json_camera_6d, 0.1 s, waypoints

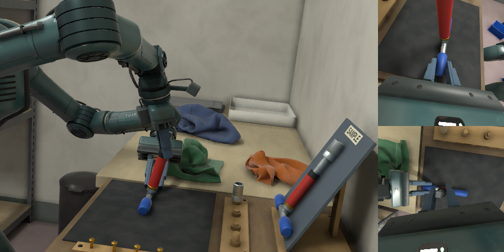R -52 55 1043, 15 91 38, 27 33 -90, 25. L -86 141 1134, -12 81 -57, -99 -11 5, 23. Base. Camera 420, 10 -97 -23
{"right": {"position": [-0.052, 0.055, 1.043], "rotation": [0.951, -0.238, 0.199, 0.271, 0.329, -0.904], "gripper": 0.025}, "left": {"position": [-0.086, 0.141, 1.134], "rotation": [0.023, -0.570, -0.821, -0.992, -0.113, 0.051], "gripper": 0.023}, "base": [0.000, 0.000, 0.000]}

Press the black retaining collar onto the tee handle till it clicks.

{"right": {"position": [-0.044, 0.054, 1.044], "rotation": [0.950, -0.239, 0.203, 0.275, 0.324, -0.905], "gripper": 0.046}, "left": {"position": [-0.086, 0.141, 1.134], "rotation": [0.016, -0.572, -0.820, -0.991, -0.118, 0.063], "gripper": 0.000}, "base": [0.000, 0.000, 0.000]}
